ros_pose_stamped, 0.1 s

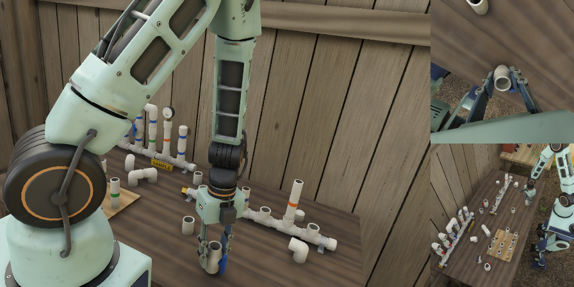R 325 -124 54, 0 -2 -100, 78 -63 1, 40. Base. Camera -177 -302 564, 85 36 -37, 43 -89 12
pose: {position: {x: 0.3248, y: -0.1239, z: 0.0537}, orientation: {x: 0.903, y: 0.430, z: -0.007, w: 0.010}}
gripper: {position: 0.0400}
base: {forward: 0.0000, left: 0.0000, turn_left: 0.000}

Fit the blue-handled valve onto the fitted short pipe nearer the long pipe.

pose: {position: {x: 0.3356, y: -0.1239, z: 0.0817}, orientation: {x: 0.917, y: 0.399, z: -0.003, w: 0.010}}
gripper: {position: 0.0294}
